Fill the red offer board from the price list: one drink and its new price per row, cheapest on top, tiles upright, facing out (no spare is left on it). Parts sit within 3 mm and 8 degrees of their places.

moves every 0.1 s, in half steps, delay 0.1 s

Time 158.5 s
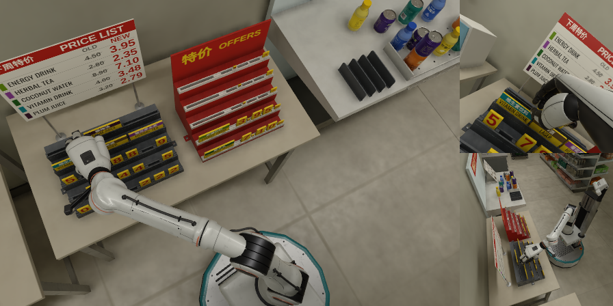C569 R406794351480592533450461578012t524569672i530604678m506601678r487547595l472547589e539744271

R458528485
R483536494
R498534499
R503526499499500502500
R503514499
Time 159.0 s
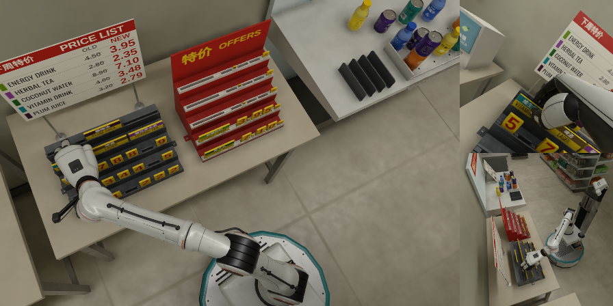C569 R398803348480592533450461577012t524569672i530604678m506601678r487547595l472547589e531750272

hold
hold
hold
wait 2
R505496503
hold
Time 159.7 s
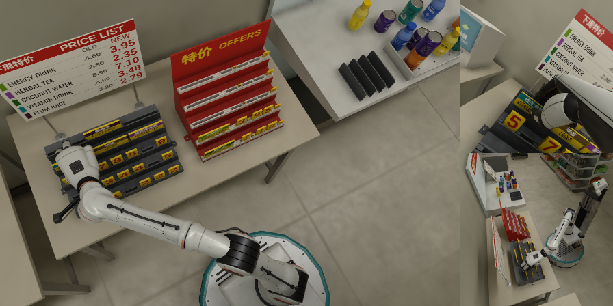C569 R398805348479592533450461577012t524569672i530604678m506601678r487547595l472547589e531750272

hold
hold
Rt501508496i501494501m499493501
hold
Ri501494501m500493501
Rt501504498i500494500m500493501
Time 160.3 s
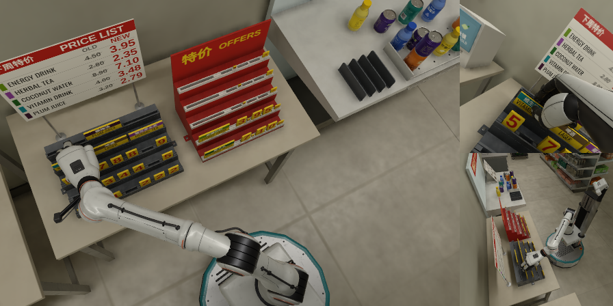C569 R398805348479592533450461578001t525575669i531599679m505596680r487547595l472547589e531750272

Rt501506497i500494500
Rt502508496i500494500m500493501
Rt502510495i500494500m500491499
Rt502512494i500494500
Rt502513493i500494500
hold
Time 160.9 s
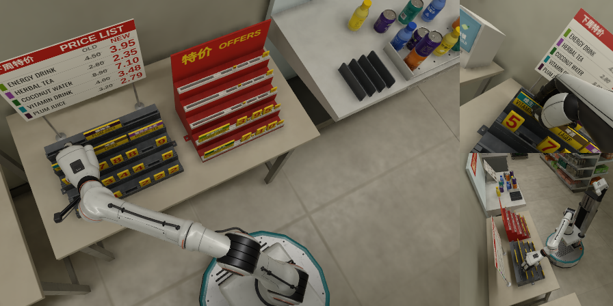C569 R398804349479592533450461577000t526576669i531596681m504593683r487547595l472547589e531750272

hold
hold
R504478497
R504460497
R506452492
R511458485
